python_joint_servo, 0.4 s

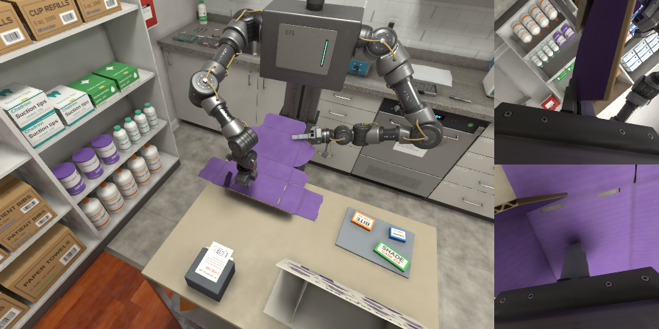R joints 76 8 -113 76 -66 2 74, 477 -99 15, -17 1 -99, -98 10 17, 0. L joints 31 47 -112 126 22 -2 -36, 217 34 112, 19 -96 -21, 59 -6 80, 3. Torso joints 904. Base. Camera 1163 141 895, -65 -23 -72, -34 94 1
right.servo_j([1.325, 0.147, -1.968, 1.320, -1.145, 0.034, 1.289])
right.gripper.move(0.000)
left.servo_j([0.534, 0.828, -1.963, 2.204, 0.389, -0.039, -0.628])
left.gripper.move(0.003)
torso.move(0.904)
base.move(0.000, 0.000, 0.000)

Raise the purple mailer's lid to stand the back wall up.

right.servo_j([1.311, 0.138, -1.977, 1.288, -1.130, 0.039, 1.267])
left.servo_j([0.769, 0.846, -1.915, 2.306, 0.186, -0.165, -0.121])
left.gripper.move(0.000)
